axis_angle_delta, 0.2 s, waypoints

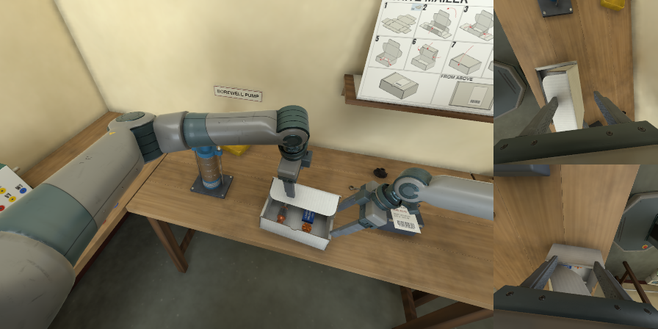R 557 -226 84, 10 43 -90, -97 23 0, 90. L 603 -72 209, 28 -18 -94, 92 -23 31, 90. Base. Camera 132 11 728, 70 10 -71, 15 -99 0

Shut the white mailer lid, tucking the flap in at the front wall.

right position: -0.1 -0.1 -1.4; rotation: -0.89 0.36 -0.29 1.3; gripper: 9.0
left position: -1.4 0.3 -4.5; rotation: 0.58 0.81 0.11 9.2
base: 0.0 0.0 0.1
